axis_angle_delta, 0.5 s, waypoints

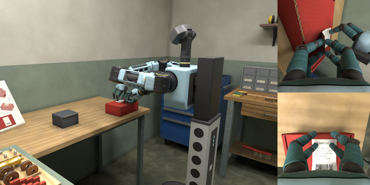R 591 -3 97, 34 1 -94, 3 -100 0, 33, tips 19 -25 131, 19 25 131, -19 24 131, -19 -24 131. L 495 -6 102, 85 2 -53, 53 1 85, 0, tips 19 10 130, 19 -6 129, -19 -7 129, -19 10 130. Base. Camera -490 1178 508, 58 -78 -22, -80 -60 2

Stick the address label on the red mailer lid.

right position: 0.1 -0.1 -0.6; rotation: -0.29 -0.95 0.11 0.2; gripper: 3.4; thumb: -0.1 0.0 0.0; index: 0.0 0.0 -0.1; middle: 0.0 0.6 0.2; ring: 0.0 -0.7 0.2
left position: 0.1 0.0 0.0; gripper: 2.5; thumb: 0.0 0.8 0.1; index: 0.0 -1.8 0.2; middle: 0.0 -1.1 0.1; ring: 0.0 0.7 0.1
base: 0.0 0.0 0.0
